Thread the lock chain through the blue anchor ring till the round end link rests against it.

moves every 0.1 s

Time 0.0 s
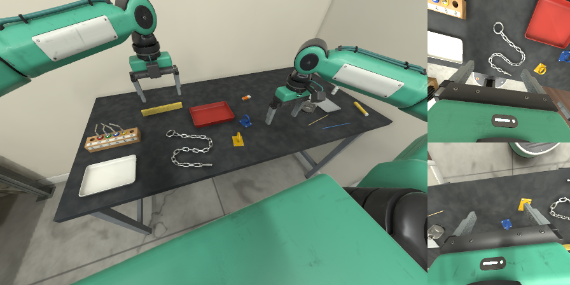C551 R565593353499600500407499464110e643550305 L455572361501600500593499536110e390528294

R499499499500500500492 L499499498
R490502496501495501500
R476508491502488503487
R467511488503483504500
R465511488503482505492
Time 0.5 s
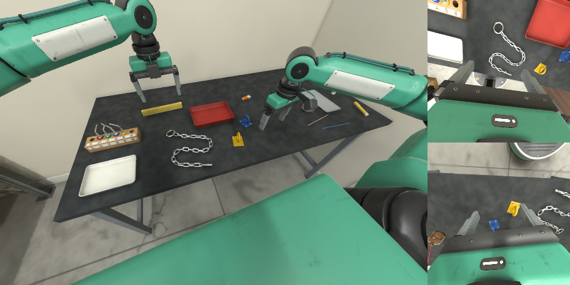C551 R555597350495600503415497447086e641549309 L455572361501600500593499536110e390528294

R465511488503482505500 L500499499
R465512488503482505492
R465512488503483505500
R464511487504482505492e484492519
R464511487504482505500e483494520
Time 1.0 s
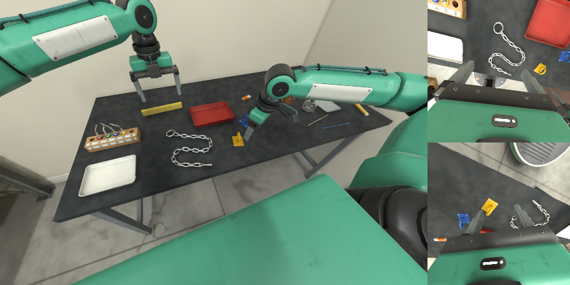C551 R535604344485599505439495421070e634547318 L455572361501600500593499536110e391528294

R464511487503482505492e480498522
R465512487503482505500e478499522
R465512487503482505492e477499522
R465511487503482505500e476500522
R465511487503482505492e474501522
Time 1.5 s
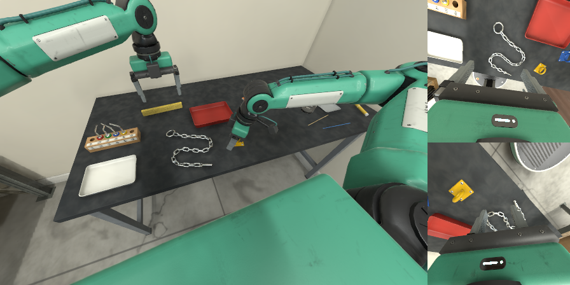C551 R516611337474597503470496405046e623546330 L455573361501600500593499536110e391528294

R465511487503483505500
R465511486503483505493
R466513487503483505500
R467517487503485504496
R470524489502490503500
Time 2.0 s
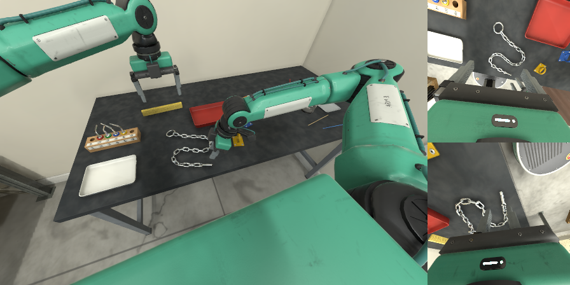C551 R499618332467594500499499400035e607549342 L455572361501600500593499536110e391528294

R474530490e468513517
R481527492
R489516495
R496507497
R499502499
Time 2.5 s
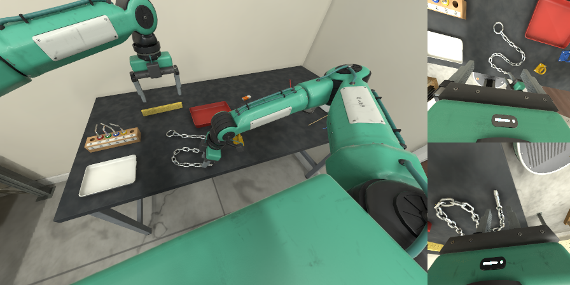C551 R491629329466594499502500400035e596554348 L455572361501600500593499536110e391528294

hold
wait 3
R499499498
R499498497
hold
R500499499
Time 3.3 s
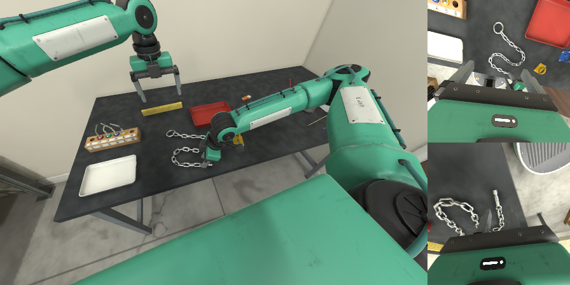C551 R491629328466594499502500400035e596554348 L455572361501600500593499536110e391528294

hold
R500500499500499500496
R500501499
R501503499
R501504499
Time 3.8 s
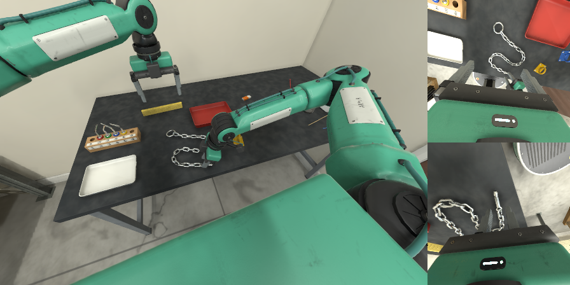C551 R491631328466594499503500400031e597555348 L455572361501600500593499536110e391528294

R502504499
R502504499
R501504499501500500497
R501505499
R500505498
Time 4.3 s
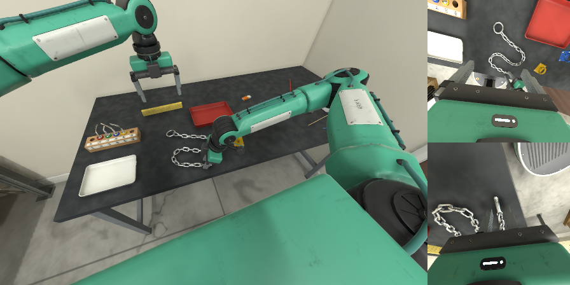C551 R492634328466594499503500400028e597557348 L455572361501600500593499536110e391528294

R500505499
R500505499
R500504499
R499504499
R499505499
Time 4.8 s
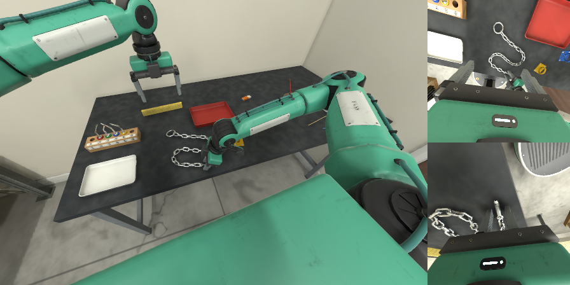C551 R492637328466594499503500400028e597559348 L455572361501600500593499536110e391528294

R499505499
R500499499
hold
hold
hold
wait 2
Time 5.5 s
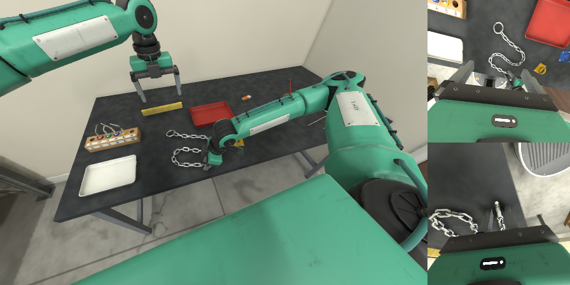C551 R492637329466594499503500400028e597559348 L455572361501600500593499536110e391528294

R499498498500500500492
R499497498500500500472
hold
hold
hold
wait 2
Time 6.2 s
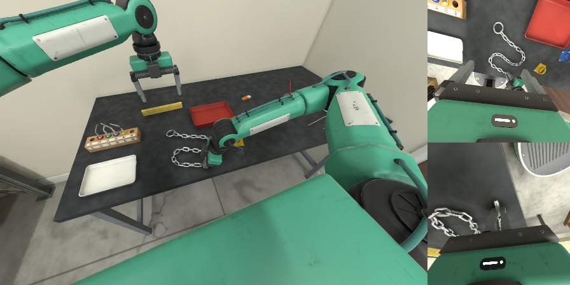C551 R492636328466594499503500400008e597559348 L455572361501600500593499536110e391528294

R506484514501495496500
R512471530502489493500
R515475540502487492500
R517488545502487491500
R518494549502487491500
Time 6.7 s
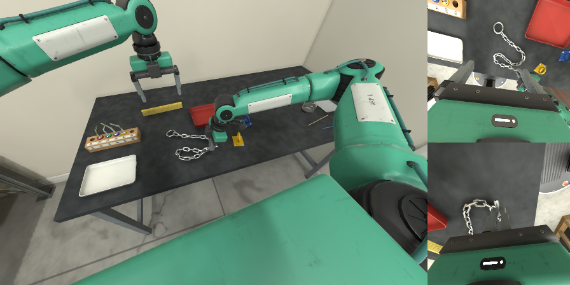C551 R499627348479598496524502403008e600550346 L455572361501600500593499536110e391528294

R519496549503487492500e499492500
R520496548503488492500e497492501
R523496546503488492500e497495501
R529498541504487492500e502497499
R536501536504487492500e506499497
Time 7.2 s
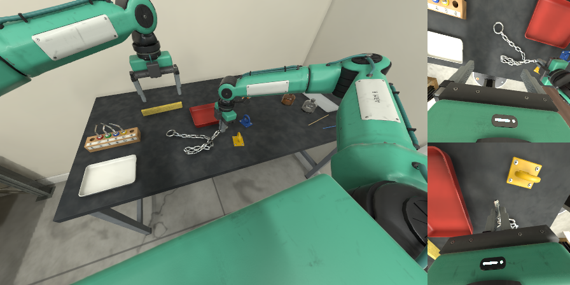C551 R514626374494600498547501412008e601547345 L455572361501600500593499536110e391528294

R538503531502490493500e508501496
R537505526501494495500e512502494
R534507523501497498500
R530507519501499499500
R521505512
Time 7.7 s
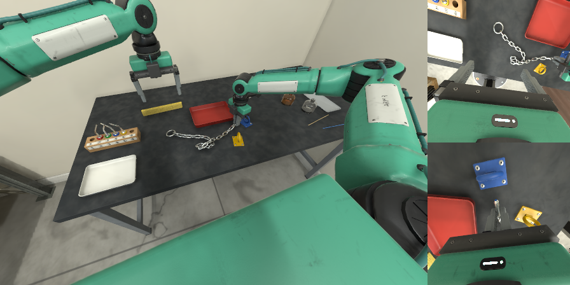C551 R533630387500600499555499416008e608549342 L455572361501600500593499536110e391528294

R510502506
R503500502
hold
R500498499
hold
hold
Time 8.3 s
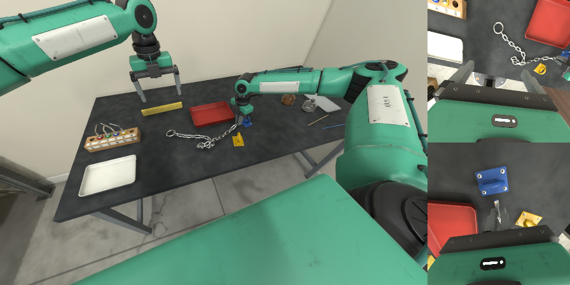C551 R534631388500600500555499416008e609549341 L455572361501600500593499536110e391528294

hold
R505500503
R511501507
R513501508
R512500508
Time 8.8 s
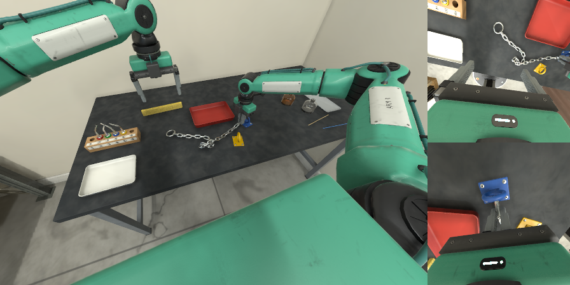C551 R539632391500600499555499416008e610550340 L455572361501600500593499536110e391528294

R512500508501499500500
R512500508e500499500
R508500505
R504501502
R501502500
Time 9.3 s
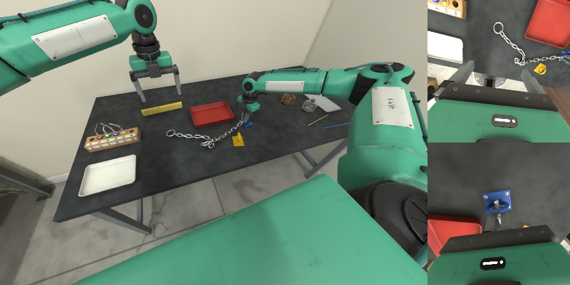C551 R543632395500600500555500417008e612550339 L455572361501600500593499536110e391528294

R500503500500500500540
R500503500500500500540
R501501499500500500540
R501499498500500500527
hold
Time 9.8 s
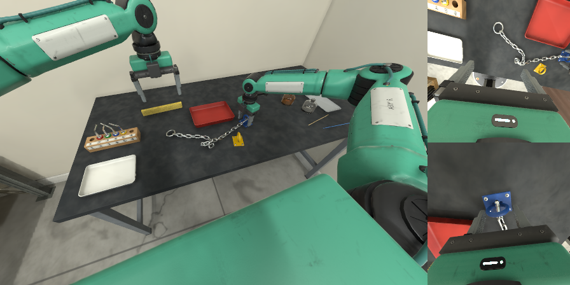C551 R544634395500600500555500417062e612550339 L455572361501600500593499536110e391528294

hold
R500499500
R508500505
R516500510
R515500509
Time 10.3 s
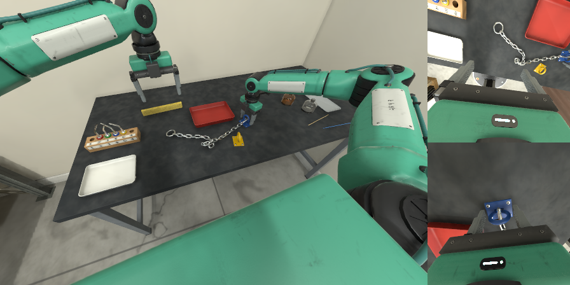C551 R548634398500600500555500417062e613551338 L455572361501600500593499536110e391528294

R509500505
R504499501
hold
R500498499
hold
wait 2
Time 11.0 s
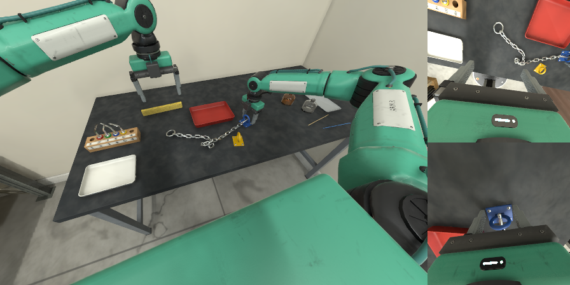C551 R550634399500600500555500417062e614551338 L455572361501600500593499536110e391528294

R499499499500500500474
R499499499500500500460
R499499499500500500460
R500499499500500500474
hold
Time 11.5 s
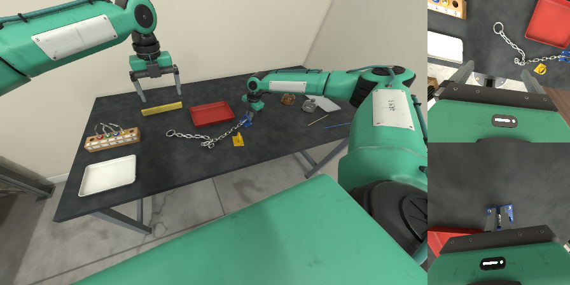C551 R550634399500600500555500417008e613551338 L455572361501600500593499536110e391528294

hold
R503494501
R509489505
R517487511
R524486515e503497498
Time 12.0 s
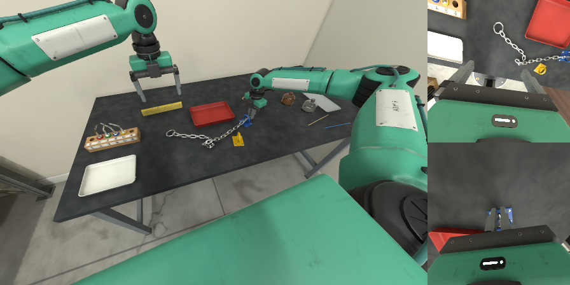C551 R554631402500600500555500417008e615551337 L455572361501600500593499536110e391528294

R531484519e503496498
R534480521500501500500e503494497
R535474518501502499500
R534467513502502497500
R533462507502503496500
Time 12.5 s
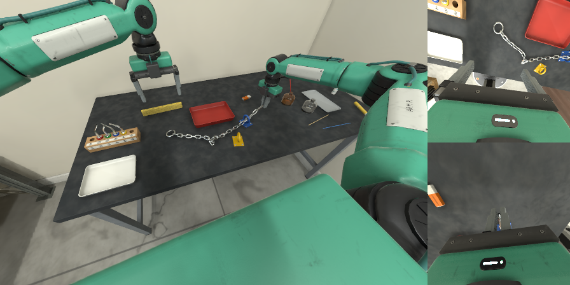C551 R573619412502600501554500416008e619548333 L455572361501600500593499536110e391528294

R532459504502504495500
R531458502502504495500
R531457502502504495500e504486495
R530457502502504495500
R531456502502504494500
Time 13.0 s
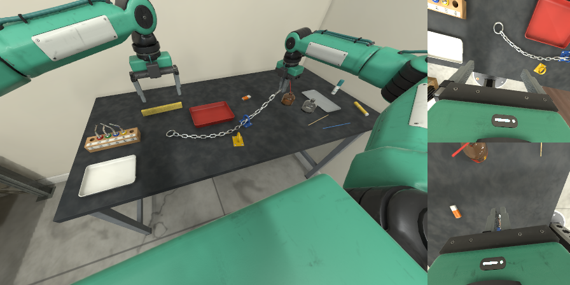C551 R590597414511599504547499412008e624541328 L455572361501600500593499536110e390528294

R531457502502504495500
R531458502502504495500
R531457502502505495500
R530457502502504495500e495485502
R530457502502504495500e494483501
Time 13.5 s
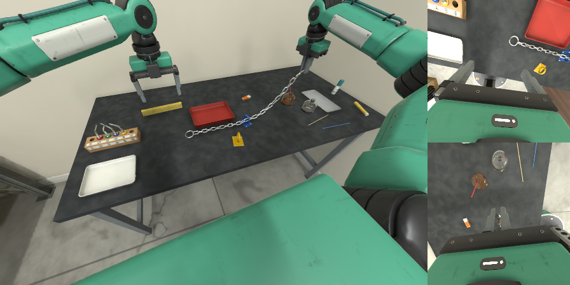C551 R608574416520598506539498408008e625536326 L455572361501600500593499536110e390528294

R530456502502504494500
R530457501502504494500
R530457502502504495500
R531457502503504495500
R531457501503505495500
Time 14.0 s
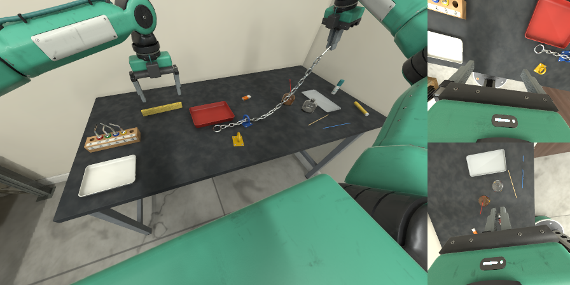C551 R626551418530595508532498405008e621527326 L455572361501600500593499536110e390528294

R530457501502504495500e481477507
R529457501502504494500
R529456501503504494500
R528460502503504495500
R519471501502503496500
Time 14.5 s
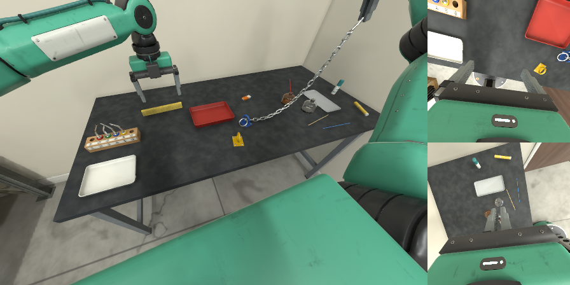C551 R643529420539592509524500403008e609516330 L455572361501600500593499536110e390528294

R509483499
R504492498
hold
hold
hold
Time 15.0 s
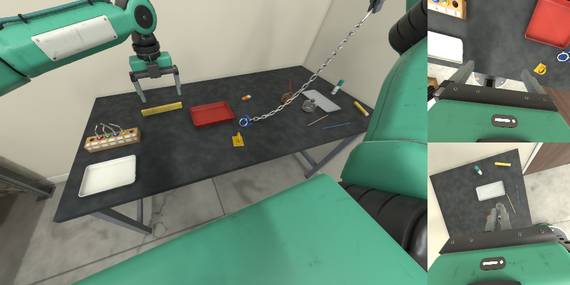C551 R646525420541591509523500403008e605513332 L455572361501600500593499536110e390528294

hold
hold
hold
R498497496
R498497495
